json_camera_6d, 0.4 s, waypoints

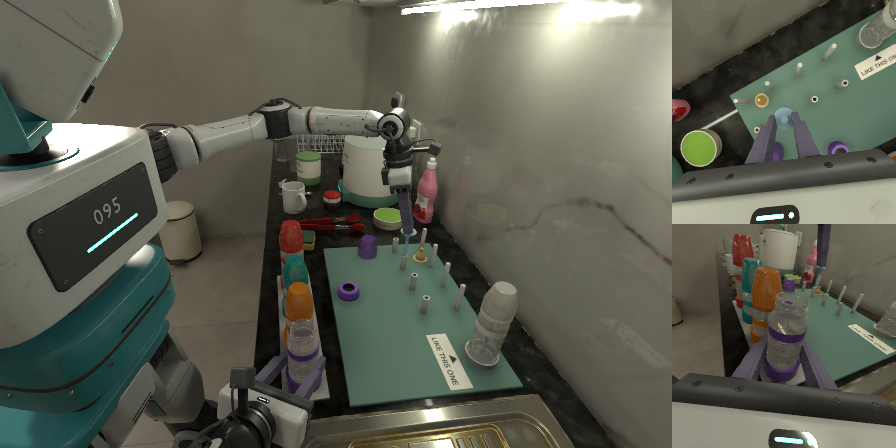R -59 250 618, 31 -13 94, 94 19 -28, 54. L 185 3 864, 22 87 45, -22 49 -84, 28. Base. Camera 589, 3 -86 -51
{"right": {"position": [-0.059, 0.250, 0.618], "rotation": [0.147, -0.972, -0.184, 0.941, 0.195, -0.278], "gripper": 0.054}, "left": {"position": [0.185, 0.003, 0.864], "rotation": [0.951, -0.083, -0.296, -0.219, 0.492, -0.843], "gripper": 0.028}, "base": [0.000, 0.000, 0.000]}

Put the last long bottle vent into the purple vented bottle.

{"right": {"position": [-0.059, 0.250, 0.618], "rotation": [0.147, -0.972, -0.182, 0.941, 0.195, -0.278], "gripper": 0.044}, "left": {"position": [0.185, -0.001, 0.862], "rotation": [0.952, -0.083, -0.296, -0.219, 0.492, -0.843], "gripper": 0.009}, "base": [0.000, 0.000, 0.000]}
